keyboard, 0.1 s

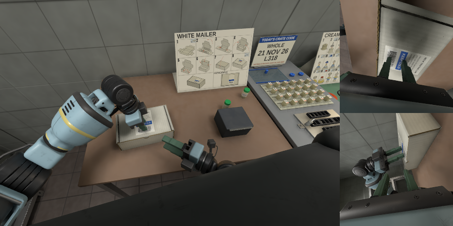R -10 448 219, -86 8 51, 7 100 -4, 40. L -108 483 320, 21 98 7, -26 -1 97, 28. Base. Head -15 52. Camera 1369, 0 79 62, 100 0 0

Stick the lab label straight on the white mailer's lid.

-
